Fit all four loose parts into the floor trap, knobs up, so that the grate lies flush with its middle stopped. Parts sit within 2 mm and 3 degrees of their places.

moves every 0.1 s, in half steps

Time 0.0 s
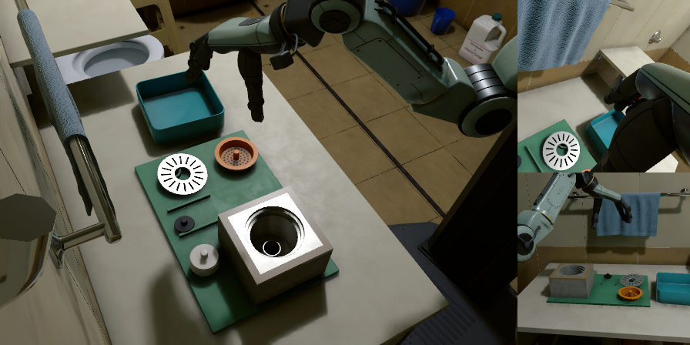C552 R497640401484599497418489556115t519487648i527625649m505626650r484626645e605634396

hold
Rm500498500
Ri497500500m500477498r500488501
Ri495500500m501448482r500451492
Ri493500499m502436455r502430465
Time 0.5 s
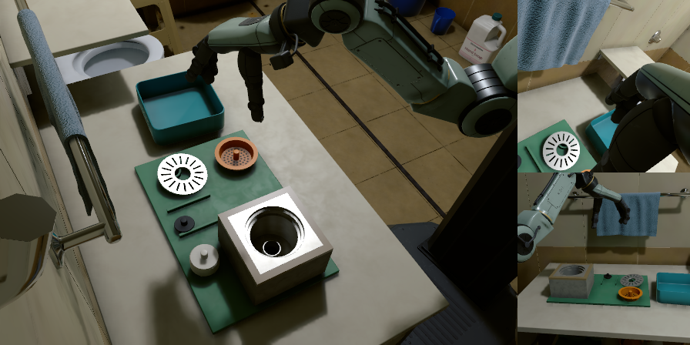C552 R497640401484599497418489556099t519487648i523624649m506585640r483592643e605634396

Rm502453450r503440438
Rm502480464r504472445
Rm501495486
Rm500498492r500500491
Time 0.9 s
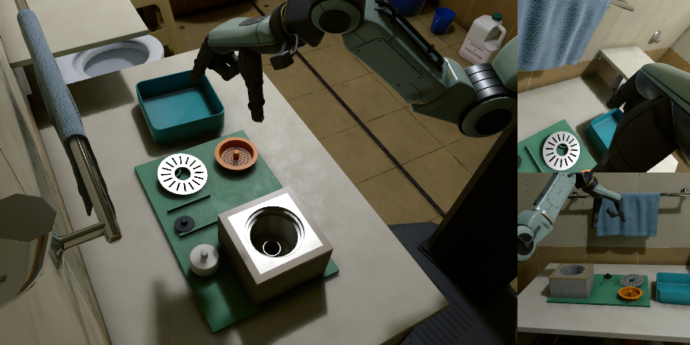C552 R497640401484599497418489556081t520487647i520621650m508553595r487548582e605634396

Ri500501500m500500494
R499504494t500503501i500497500
R496512481t500507501i500494500
R495526465498498502500t500510501i500491500
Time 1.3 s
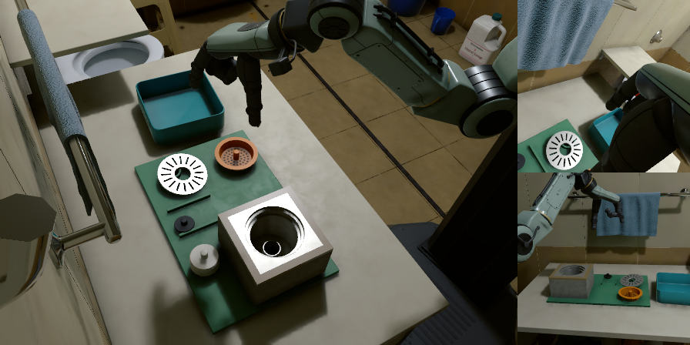C552 R496641398484599496418489556073t520492649i520616650m508553589r487548580e605634396

R491538450496498501500t500511500i500490500
R488548438494496503500t500510500i500490500
R487556430491494505500t500510500i500489500
R487562430489494507500t500511500i500489500
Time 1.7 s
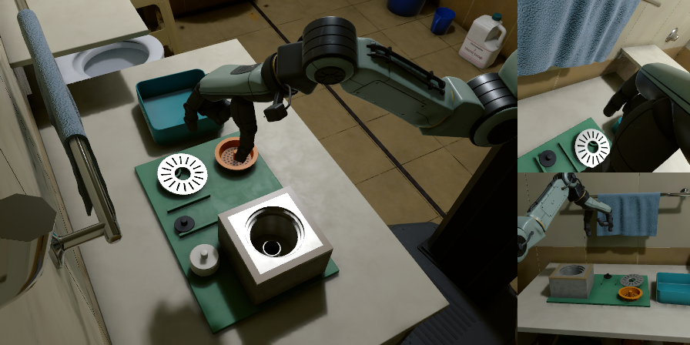C552 R493653383482598491416490554053t520505649i520602650m508553589r487548580e608636392

R487566432487492506500t500511500i500489500
R489570432487492506500t500511500i500489500
R488574436487494506500t500510500i500489500
R489578444487492506500t500510500i500489500
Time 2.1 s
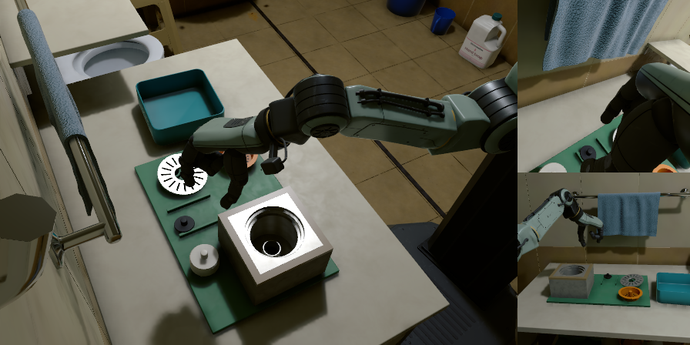C552 R490669368479596481414491550033t520518649i520588650m508553589r487548580e611637390

R491582450487492508500t500510500i500489500
R493582461487494506500t500510500i500495500
R497578475491496505500t500510500i500495500
R498564486496498503500t500499500i500498500
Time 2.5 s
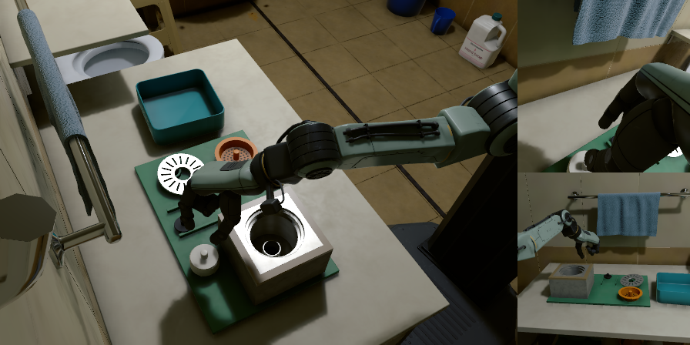C552 R489686360477594473412492546017t520530649i520580650m508553589r487548580e613638390

R499546494t501507498i502488497m500500499r500500498
R498524500498500502500t500501500i500498500m500500501r500500499
Rt500504500m500500501
Rt499502501m500500501r500500501
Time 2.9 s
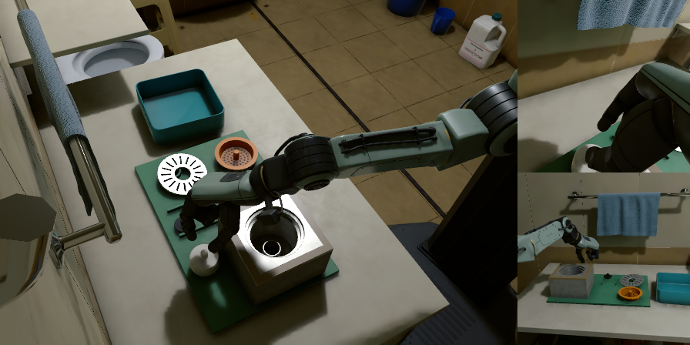C552 R489691360476593472412492546013t520532649i521577650m508553590r487548579e613638390

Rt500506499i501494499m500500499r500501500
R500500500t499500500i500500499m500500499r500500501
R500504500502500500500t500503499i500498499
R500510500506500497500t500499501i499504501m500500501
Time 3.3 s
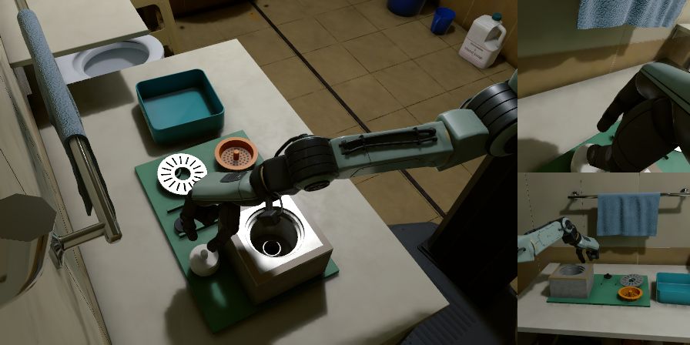C552 R489692360477594473412491546009t520536648i521575649m508553589r487548580e613638390

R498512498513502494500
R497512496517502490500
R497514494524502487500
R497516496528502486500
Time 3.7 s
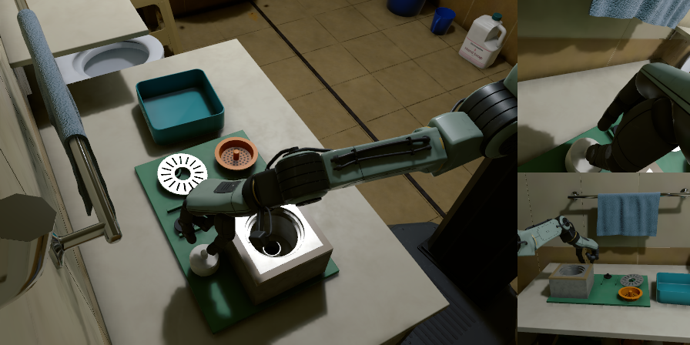C552 R488695360484598488412491546011t520535649i520577650m508553590r487548580e608635386

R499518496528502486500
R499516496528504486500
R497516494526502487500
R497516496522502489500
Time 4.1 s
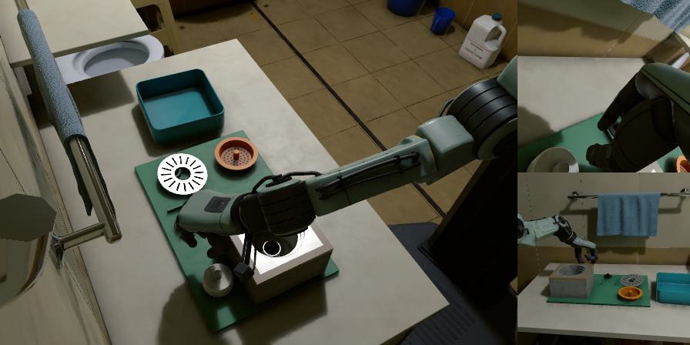C552 R488699360494599508412491546011t520535649i520577650m508553590r487548580e599628379

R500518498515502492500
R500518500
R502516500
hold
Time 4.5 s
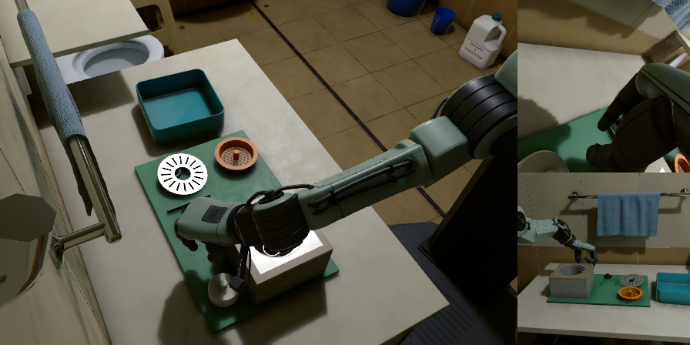C552 R488703360497599513412491546011t520535649i520577650m508553590r487548580e595624375

hold
R500498498
R500486498
R500472500
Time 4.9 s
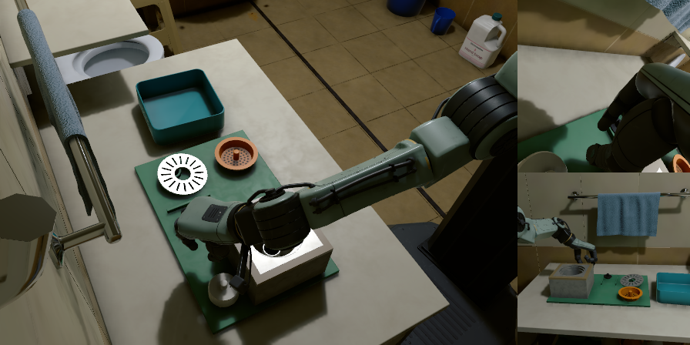C552 R489701360497599513412491546011t520535649i520577650m508553590r487548580e595624376

R504460497494498503500
R509456491483496508500
R518464484476496511500
R523474477472496514500
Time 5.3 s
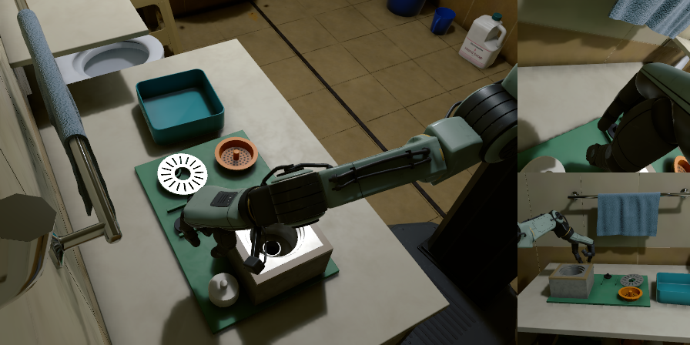C552 R491692356490599499411491545011t520535649i520577650m508553590r487548580e603631380

R526486469470496514500
R527494467470496514500
R526502469472494514500
R524508475476496513500
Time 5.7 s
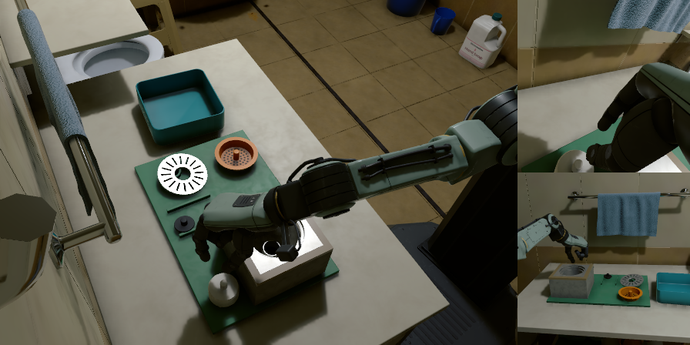C552 R496691349479595478411491544011t520535649i520577650m508553590r487548580e615638385

R519514480483498508500
R513516482489498505500
R506510489
hold
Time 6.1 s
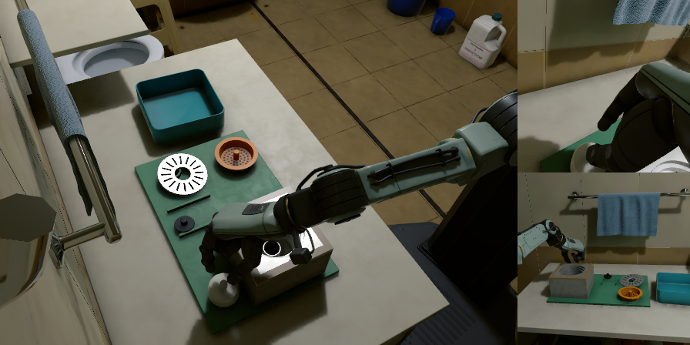C552 R498693345477593472410491544011t520535649i520577650m508553590r487548580e620640386

hold
hold
R500504500504500499500
R500510498509500495500
R499510496515502492500
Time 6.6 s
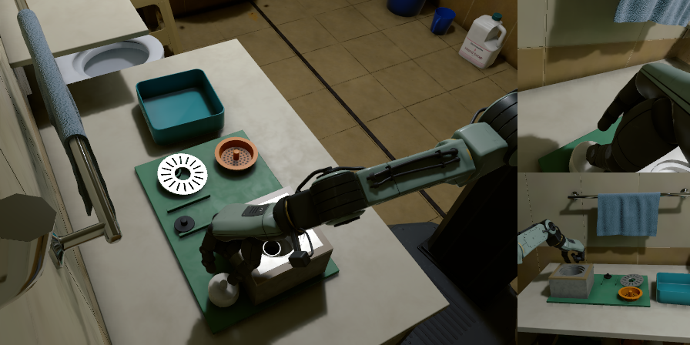C552 R499694345478594473410491543011t520535649i520577650m508553590r487548580e619639386

R499510494522502489500
R499512494526502487500
R497512496528502486500
R497512494530504486500
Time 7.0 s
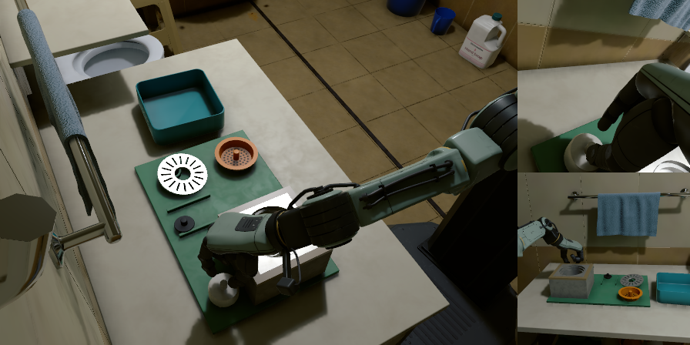C552 R499697345487599493410491543011t520535649i520577650m508553590r487548580e611635379

R497512494528504486500
R499512496524502489500
R499512496519500491500
R500516498511500493500
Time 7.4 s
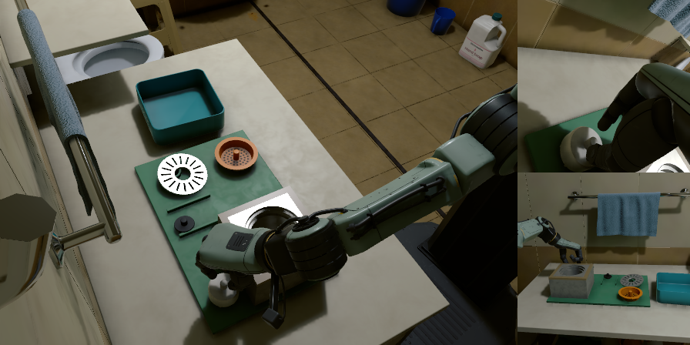C552 R499700345496599512410491543011t520535649i520577650m508553590r487548580e603628371

R500516500
R502512502
hold
R500500500
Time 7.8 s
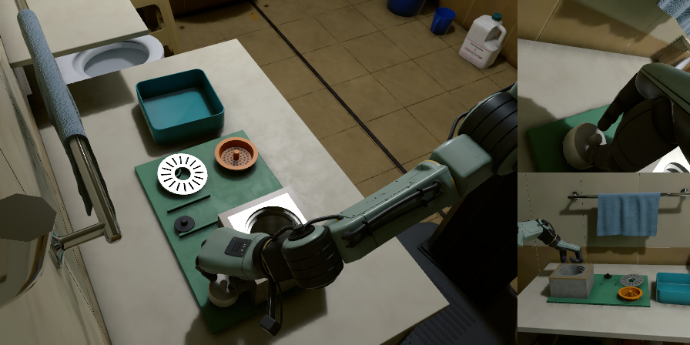C552 R499703345497599513410492543011t520535649i520577650m508553590r487548580e602627371

hold
Rt500504500i500497500
R498502500t500507500i501494500
Ri501494500
Rt500502500i501494500
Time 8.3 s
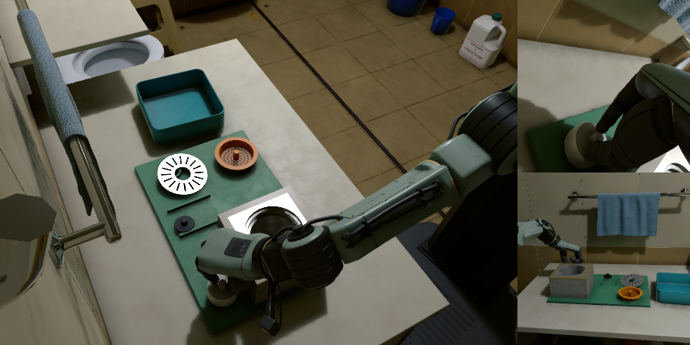C552 R499703345497599513410492543003t519540649i521572650m508553590r487548580e601627370

Ri501494500
Ri501494500
R500502500t500506498i500496498m500500499r500500499
Rt500509498i500496498m500499496r500500496
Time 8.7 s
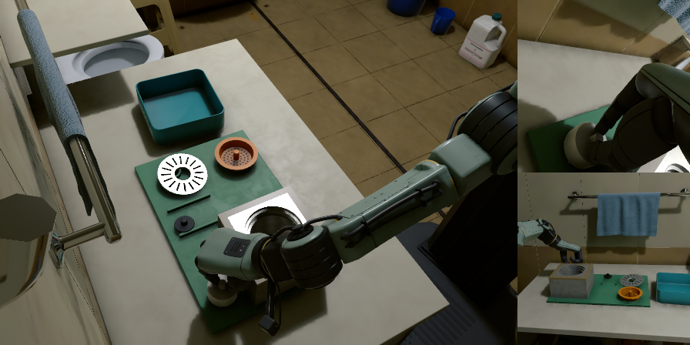C552 R498703345497599513410492543002t519540649i521569651m508553589r487548580e601627370

R502500500t501508498
R500492500m500500496r500500496
R500480500i501494498m500500496r500500496
R500460500500502500500
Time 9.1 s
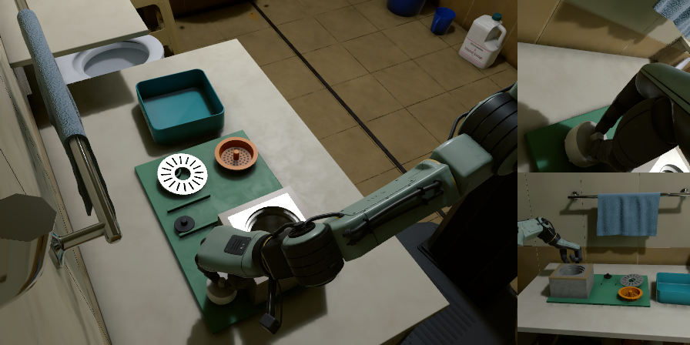C552 R499700345497599513410492543001t519541649i521570650m508552584r487548574e602627371

R500444500502504500500m500500496r500501497
R500426500500510500500
R500416500500518498500
R505420505500520498500
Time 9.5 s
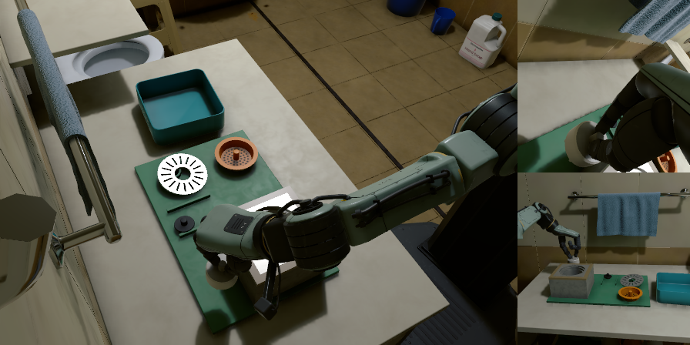C552 R499683345498599513415492552001t519541649i521570650m508552581r487549572e602627370

R515430512500520498500
R531444528500520498500
R547456543500522498500
R561472557500524498500
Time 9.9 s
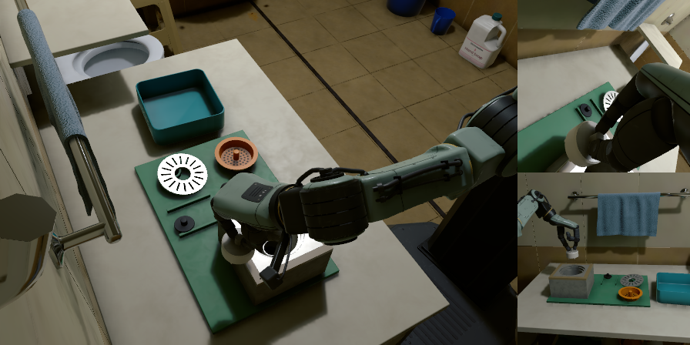C552 R507672352500599512424492565001t519541649i521570650m508552581r487549572e605629372

R566486561500524498500
R565504559501520496500
R554514550501514496500
R536520535500508498500
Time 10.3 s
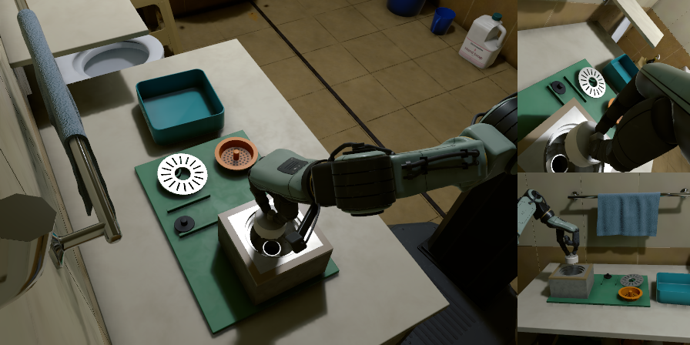C552 R520672364503599511433494574001t519541649i521570650m508552581r487549572e614636379

R520522519500504498500
R509514507
hold
hold
R500500500
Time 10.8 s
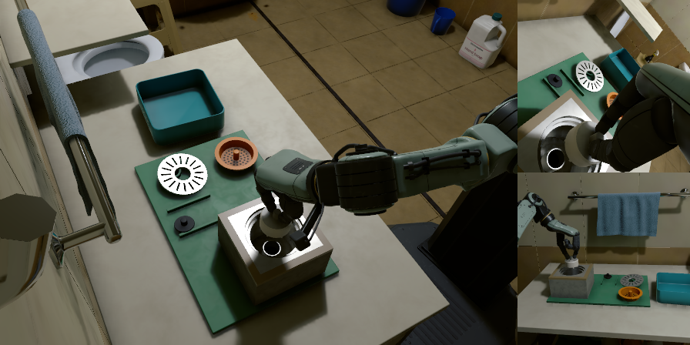C552 R522675366504599511434494575001t519541649i521570650m508552581r487549572e616638380

R500504500502500500500
R502516498
R503534496504500503500
R503560496506500503500
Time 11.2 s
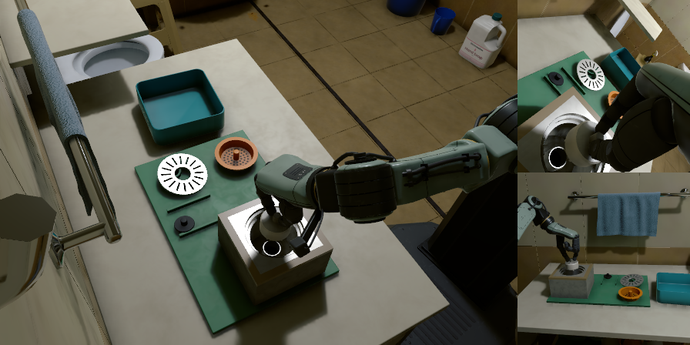C552 R522679365503599513434492575001t519541649i521570650m508552581r487549572e617638380

R502578498506500503500
R502578500
R500566500500500502500
R500546500
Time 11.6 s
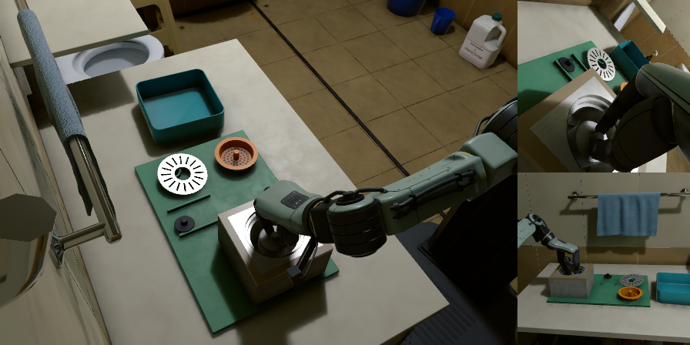C552 R522695365502599516434490575001t519541649i521570650m508552581r487549572e618638380

R502530500
R502522500
R500518500
hold
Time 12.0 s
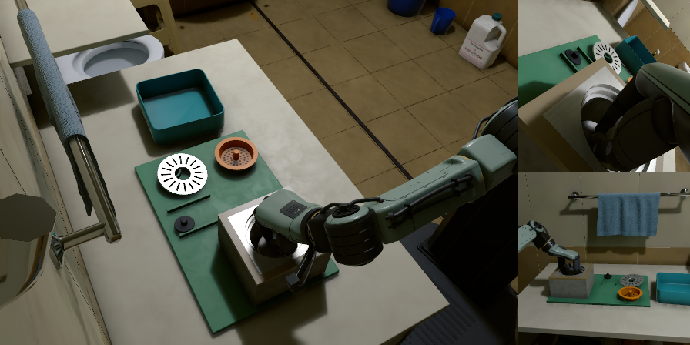C552 R522701365502599515434489575001t519542649i521570650m508552581r487549572e618638380

hold
R500504500
hold
Rt502503499i501495499r500501499
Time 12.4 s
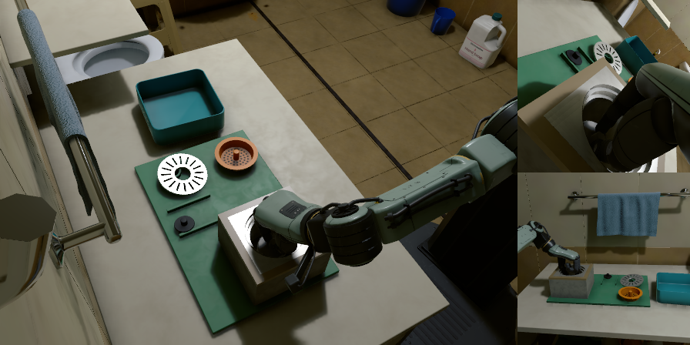C552 R522701365502599515434490575000t519542649i521571650m508552581r487549572e618638380

Rt500501500i500498500r500501500
R502502498t500499500i500500499r500499500
R502502498i500500499r500499501
Rt500498500i500501499
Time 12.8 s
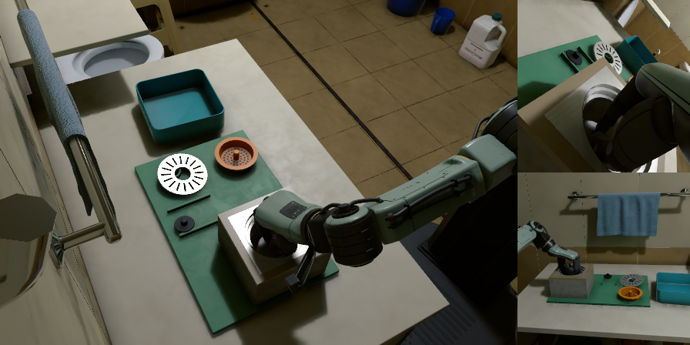C552 R522701365502599515434490575001t518542648i521572650m508552581r487549572e618638380

Ri500501500
Rt500495500i499503500
Rt500493500i499504500
Rt501493501
Rt501493501i500501500
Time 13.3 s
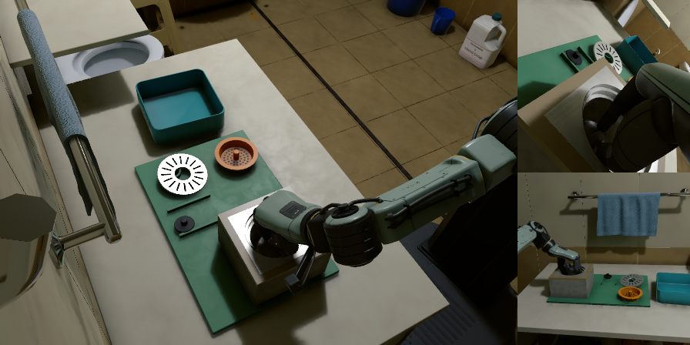C552 R522701365502599515434490575006t518539648i521576650m508552581r487549572e618638380

R502500498t501493501
R502488498t501493501
R502468498t500493501
R503444496t500494501
